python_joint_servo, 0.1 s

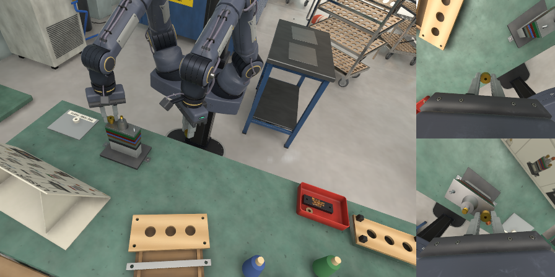R joints -36 46 -46 86 13 59 132, 524 -177 972, 0 0 -100, 66 -75 0, 24. L joints -45 44 -46 81 11 69 144, 519 108 1032, 0 0 -100, -63 -77 0, 22. Torso joints 534. Base. Camera 1032 253 1576, -68 -10 -73, -30 94 16
right.servo_j([-0.632, 0.801, -0.803, 1.499, 0.227, 1.037, 2.304])
right.gripper.move(0.024)
left.servo_j([-0.793, 0.774, -0.807, 1.408, 0.197, 1.196, 2.516])
left.gripper.move(0.022)
torso.move(0.534)
base.move(0.000, 0.000, 0.000)

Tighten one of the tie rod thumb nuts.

right.servo_j([-0.678, 0.839, -0.894, 1.498, 0.315, 1.052, 2.616])
right.gripper.move(0.000)
left.gripper.move(0.000)
